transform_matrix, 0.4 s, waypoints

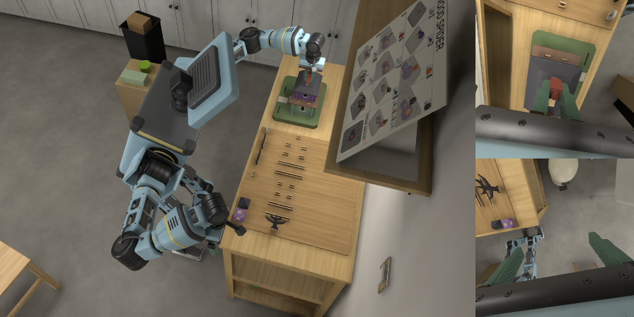R 357 -430 385, 1 1 -100, 0 -100 -1, 110. L 527 497 265, 0 -1 -100, -100 3 0, 17. Base. Camera 562 -924 1634, -15 54 -83, 97 25 -1
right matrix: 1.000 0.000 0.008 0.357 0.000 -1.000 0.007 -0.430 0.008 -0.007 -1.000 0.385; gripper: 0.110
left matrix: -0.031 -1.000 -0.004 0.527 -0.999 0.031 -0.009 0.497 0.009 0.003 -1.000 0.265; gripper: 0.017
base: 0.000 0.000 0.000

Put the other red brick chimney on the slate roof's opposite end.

right matrix: 1.000 0.000 0.000 0.356 0.000 -1.000 0.001 -0.431 0.000 -0.001 -1.000 0.386
left matrix: -0.030 -0.999 -0.011 0.527 -1.000 0.030 -0.006 0.500 0.007 0.011 -1.000 0.257; gripper: 0.000
